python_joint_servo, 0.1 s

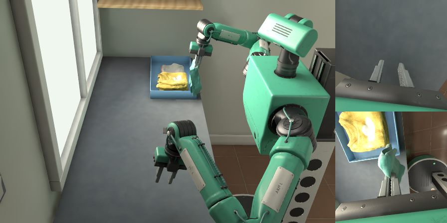R joints 111 110 -88 134 -83 102 -65, 311 -498 995, 15 1 -99, -99 1 -15, 3. L joints 64 57 -54 127 74 -103 -23, 498 267 939, 24 0 -97, -97 -9 -24, 35. Torso joints 555. Base. Camera 542 1113 1782, -5 -83 -55, -100 3 3
right.servo_j([1.932, 1.926, -1.541, 2.345, -1.449, 1.781, -1.132])
right.gripper.move(0.003)
left.servo_j([1.109, 0.994, -0.938, 2.224, 1.285, -1.801, -0.405])
left.gripper.move(0.035)
torso.move(0.555)
base.move(0.000, 0.000, 0.000)

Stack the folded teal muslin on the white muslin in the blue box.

right.servo_j([1.908, 2.049, -1.513, 2.313, -1.481, 1.756, -1.294])
right.gripper.move(0.000)
left.servo_j([1.104, 0.995, -0.941, 2.224, 1.280, -1.797, -0.406])
torso.move(0.557)
